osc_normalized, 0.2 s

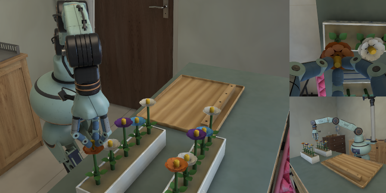R 462 -470 218, -1 -1 -100, 51 86 -1, 10, tips 0 -16 146, 13 7 146, -8 5 144. Base. Camera 918 -985 699, -44 77 -46, 87 48 -3

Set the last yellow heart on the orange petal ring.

[0.005, 0.003, -0.013, 0.000, 0.000, 0.000, 1.00, 0.000, 0.000, 0.000, 0.000, 0.000, 0.000, 0.000, 0.000, 0.000, 0.000, 0.000, 0.000]
